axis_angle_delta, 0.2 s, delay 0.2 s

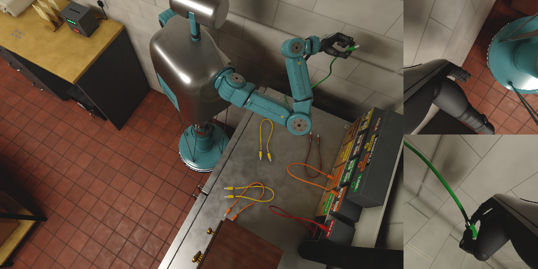R 397 -453 1580, 43 -90 -1, 90 43 1, 3, tips 19 34 106, 19 58 108, 7 45 63. L 93 230 658, -75 -4 -66, -65 -16 75, 96, tips 15 12 123, 21 -106 124, 4 -106 125. Base. Camera -373 -656 2282, 19 34 -92, 82 -58 -5

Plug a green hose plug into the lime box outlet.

right position: 0.0 -0.3 2.2; gripper: 0.0; thumb: 0.2 1.5 -0.7; index: 0.2 -1.5 -1.0; middle: 0.0 0.0 0.0
left middle: 0.0 0.0 0.0
